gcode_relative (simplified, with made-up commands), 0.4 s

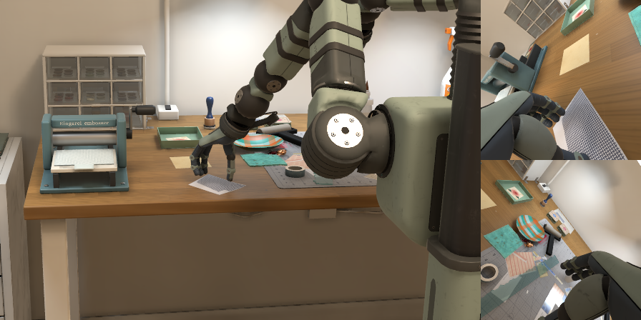R 509 79 222, 0 0 -100, 100 0 0, 81, tips 13 -10 103, 18 89 104, 3 90 105, -11 90 102. L 500 348 28, 1 0 -100, -71 -71 0, 57, tips 12 -4 105, 18 -74 106, 4 -74 105, -10 -75 102. Camera -1148 596 546, 94 -17 -28, -17 -98 2

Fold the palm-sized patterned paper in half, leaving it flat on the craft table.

T2 G91 G1 X0.6 Y-0.5 Z-11.4 A0.0 B0.0 C0.0 S58.5
